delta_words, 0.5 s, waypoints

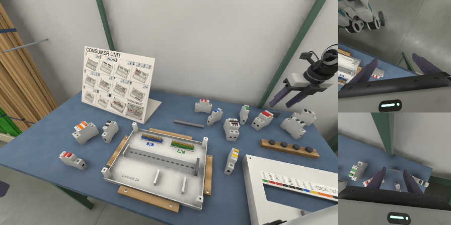R 515 387 494, 1 95 30, 100 1 -7, 64. L -425 313 85, 0 100 0, -95 0 -30, 128. Base. Camera 476, 0 67 75, 100 0 0

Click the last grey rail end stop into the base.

R right 6 down 18 away 6 tipaway 1 L up 2 near 1 tipaway 0 B500500500
